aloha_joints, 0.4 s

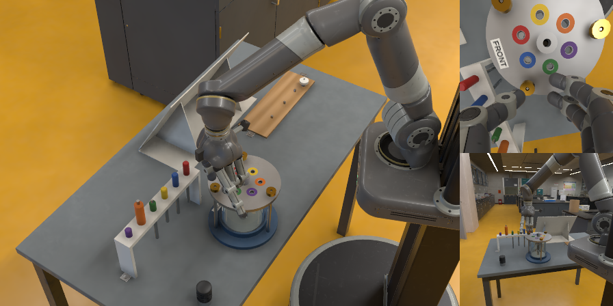R joints -22 18 0 109 -17 63 -137, 518 185 232, -1 0 -100, -79 62 0, 32, tips 0 -29 175, 30 26 178, 0 27 178, -30 125 157. Torso joints 750. Base. Camera 291 1197 1431, 13 -67 -73, -98 -19 0
[-0.388, 0.312, -0.004, 1.898, -0.297, 1.097, -2.386, 0.21, 0.000, -0.029, 0.175, 0.030, 0.026, 0.178, 0.000, 0.027, 0.178, -0.030, 0.125, 0.157, 0.750, 0.000, 0.000, 0.000]

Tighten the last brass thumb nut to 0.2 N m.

[-0.319, 0.338, 0.071, 1.866, -0.331, 1.100, -2.783, 0.22, 0.000, -0.029, 0.175, 0.030, 0.027, 0.178, 0.000, 0.027, 0.178, -0.030, 0.125, 0.156, 0.750, 0.000, 0.000, 0.000]
